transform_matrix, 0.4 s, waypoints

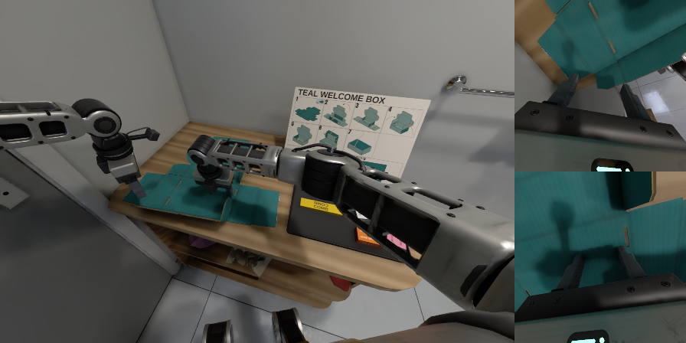R 496 62 16, 12 -4 -99, -33 -94 0, 59. L 485 282 116, 5 12 -99, -90 -43 -10, 74. Base. Head -8 46. Camera 119 -12 492, 69 -10 -72, -14 -99 0
right matrix: 0.935 -0.331 0.125 0.496 -0.328 -0.944 -0.044 0.062 0.132 0.000 -0.991 0.016; gripper: 0.059
left matrix: 0.441 -0.896 0.051 0.485 -0.893 -0.433 0.119 0.282 -0.085 -0.098 -0.992 0.116; gripper: 0.074
base: 0.000 0.000 0.000
head: -0.144 0.799

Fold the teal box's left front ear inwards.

right matrix: 0.935 -0.332 0.124 0.497 -0.329 -0.943 -0.046 0.062 0.132 0.002 -0.991 0.010; gripper: 0.060
left matrix: -0.096 -0.993 0.070 0.433 -0.963 0.110 0.246 0.313 -0.252 -0.044 -0.967 0.111; gripper: 0.056
head: -0.146 0.796
